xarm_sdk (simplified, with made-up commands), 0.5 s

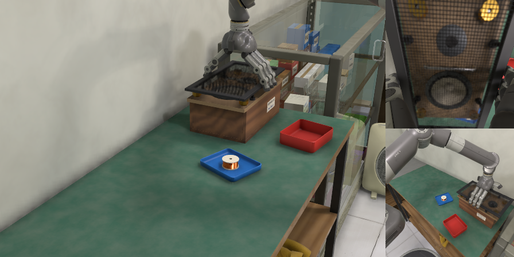R 617 -346 144, 0 0 -100, -96 27 0, 152, tips 0 -115 160, 30 115 162, 0 115 162, -30 115 162. Base. Camera 378 1218 683, 22 -88 -41, -97 -24 -1
arm.set_servo_cartesian([617.2, -345.8, 143.7, -179.9, 0.0, -105.7])
arm.set_gripper_position(850)
arm.move_thumb(0.0, -114.6, 159.7)
arm.move_index(30.3, 114.9, 162.1)
arm.move_middle(0.0, 115.0, 162.1)
arm.move_ring(-30.3, 115.1, 162.0)
base.move(0.0, 0.0, 0.0)

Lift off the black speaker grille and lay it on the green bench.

arm.set_servo_cartesian([617.1, -345.9, 167.5, -180.1, 0.0, -105.7])
arm.move_thumb(0.0, -84.3, 175.3)
arm.move_index(30.3, 98.3, 171.9)
arm.move_middle(0.0, 98.4, 171.9)
arm.move_ring(-30.3, 98.5, 171.9)
